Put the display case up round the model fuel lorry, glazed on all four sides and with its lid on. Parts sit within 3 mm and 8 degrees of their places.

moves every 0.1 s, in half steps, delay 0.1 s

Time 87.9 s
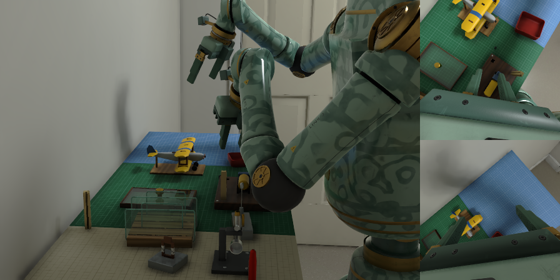C514 R494554623461589523550500586110e570542640 L511580539482587545595503531035e529576458

L435500458504462506500e501504474
L435498458504464506500e501504476
L435498456504464506500e501502478
L435498456504464506500e501500480
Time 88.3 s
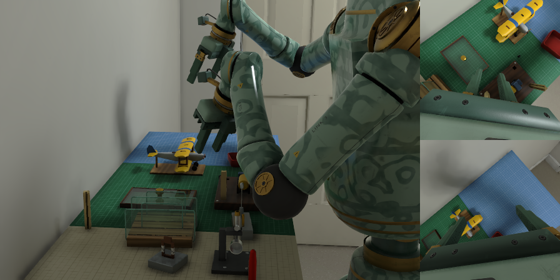C514 R494554623461589523550500586110e570542640 L495580529465585540581505559035e529577451

L435498456504464506500e499500482
L435498456504464506500e498498486
L435498456504464506500
L437498454504464506500
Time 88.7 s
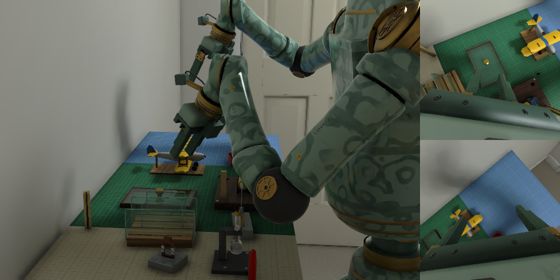C514 R494554623461589523550500586110e570542640 L483580521454583533565506576035e529577448

L437498454504464506500
L437498456504464506500
L437498456504462506500
L437498454504462506500
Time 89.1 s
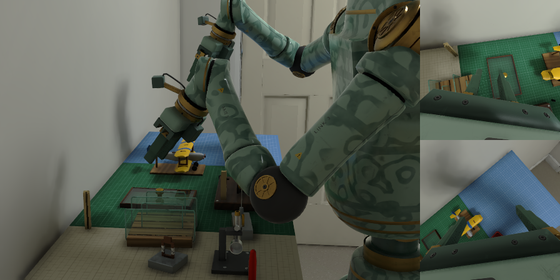C514 R494554623461589523550500586110e570542640 L467580510443580519539505592035e527575445

L437496452504464506500
L439498454504464506500
L439498454504464506500
L441496456504464506500
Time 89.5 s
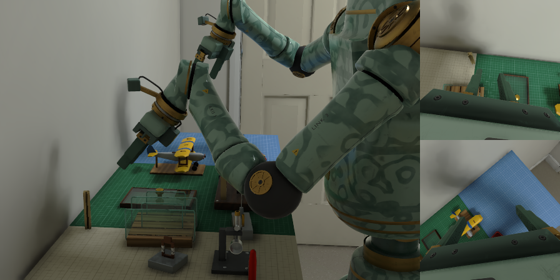C514 R494554622461589523550500586110e570542640 L455580502437577507515504599035e525573445

L441498454502464506500
L441500454502466506500
L447506460504468504500
L467520475504480504500
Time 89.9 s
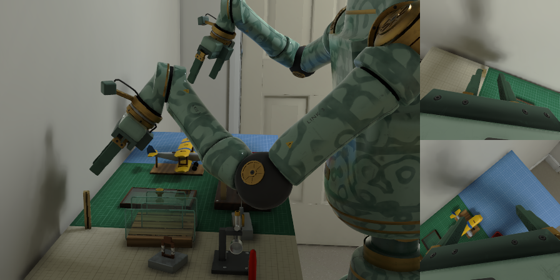C514 R494554623461589523550500586110e570542640 L442580492434575492490502599035e521570446

L486532490502492502500
L500524496
L502510498
hold
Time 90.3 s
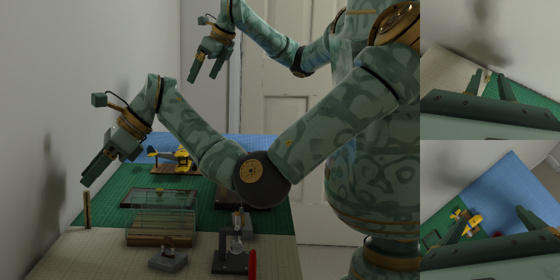C514 R494554622461589523550500586110e570542640 L439585490434575488483500599035e521569445

hold
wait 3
L498514500500498500500
L494530498
L496536498
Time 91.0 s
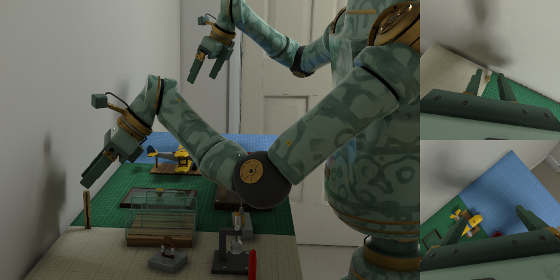C514 R494554623461589523550500586110e570542640 L439587490435575488482500598035e521569445

L498534498500500502500
L500530500
L502528500
L502516500
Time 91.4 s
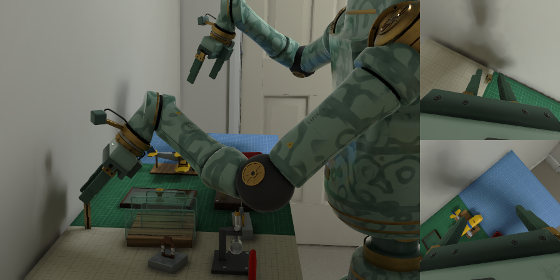C514 R494554622461589523550500586110e570542640 L438595489434574488482500598035e522570444

hold
hold
L502500500500500500465
hold
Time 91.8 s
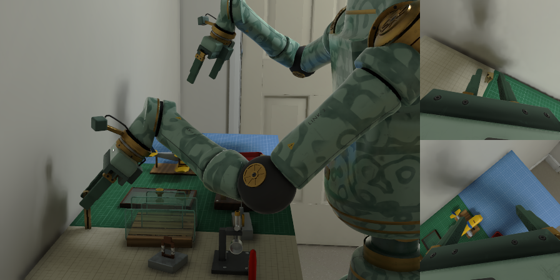C514 R494554623461589523550500586110e570542640 L438596489434574488482500598035e522571444

hold
L500498500
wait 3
Le494494494
Le481478479
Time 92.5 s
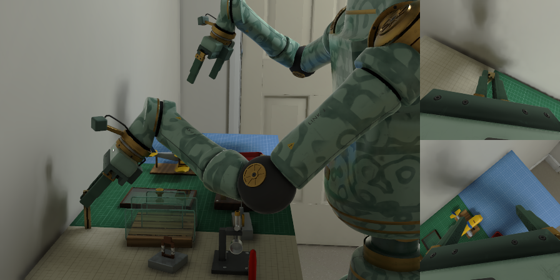C514 R494554623461589523550500586110e570542640 L438596489434574488482500598011e522571444

Le469462467
L500498498e465452465
Le463448467
L500498498e465444471
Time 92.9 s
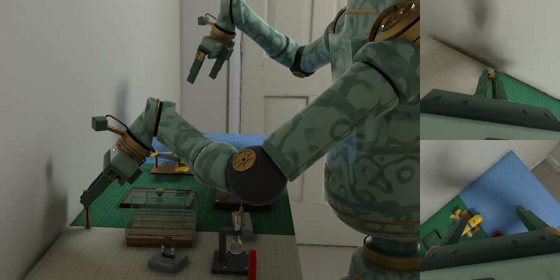C514 R494554623461589523550500586110e570542640 L438596489434574488482500598011e515561436

Le467442477
Le469440483
L500498500e470438487
L500490500e474444491
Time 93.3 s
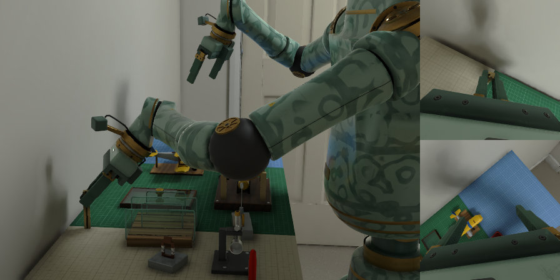C514 R494554623461589523550500586110e570542640 L438596489434574488482500598011e510552433

L500472498e484458494
L500448498e490470492
L500420500e490466492
L508408506e488462496
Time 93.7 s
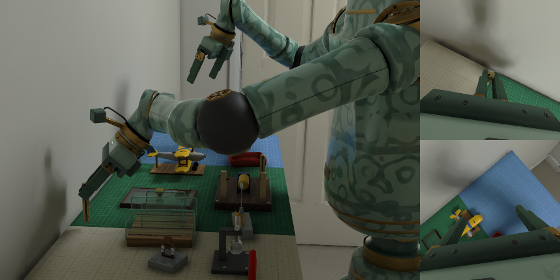C514 R494554623461589523550500586110e570542640 L438590489434574488482500598011e506542431

L519408519e488462502
L537424535500504502500e488470512
L558446554500506502500
L572470566500508500500
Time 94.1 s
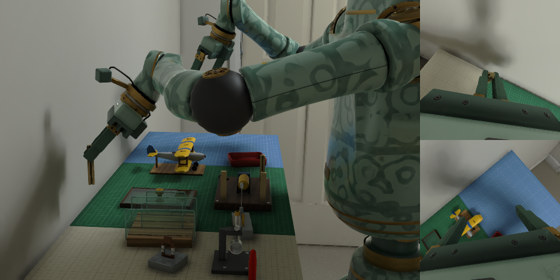C514 R494554622461589523550500586110e570542640 L444571494433574490484500599011e503534432

L578486570500508500500
L580496572500508500500
L580498572500508500500e492490554
L578500570500508500500e492482558
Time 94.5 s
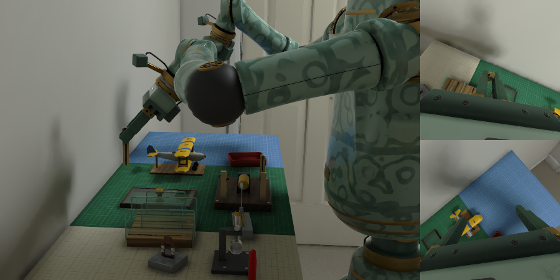C514 R494554623461589523550500586110e570542640 L458568507433574493490500599011e502534439

L580498570500508500500
L580500570500510500500
L580498572502510500500
L580500570502508500500
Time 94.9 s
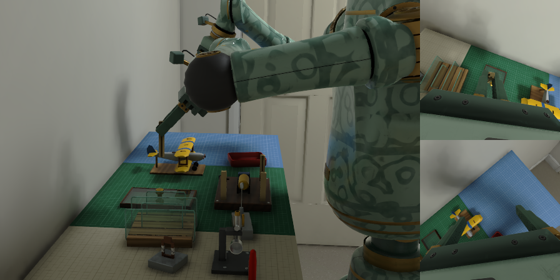C514 R494554623461589523550500586110e570542640 L475568522432573497496500600011e501531452

L580500570500508500500
L580498572500508500500
L578498570500508500500
L576502568502508500500e528494575
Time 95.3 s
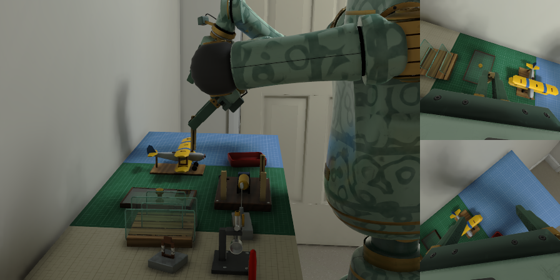C514 R494554623461589523551500586110e570542640 L492568538432573501502500600011e503527469

L572514564502510498500e532510569
L562528554500508498500e532532555
L541544533500504500500e527546535
L521556517e520550515
